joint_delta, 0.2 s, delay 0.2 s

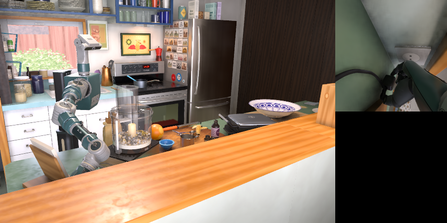R joints 67 77 -85 42 42 -72 36, 300 -833 26, -69 -22 -70, 33 -94 -3, 36, tips 15 11 124, 15 82 125, 6 43 74, -10 40 66, -21 39 60. Torso joints 715. Base. Camera 753 -1623 612, -10 96 -27, 99 10 1

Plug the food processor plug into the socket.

R500500500500500500501501t501499500i500500500m500500500r500500500l500500500 B500500500
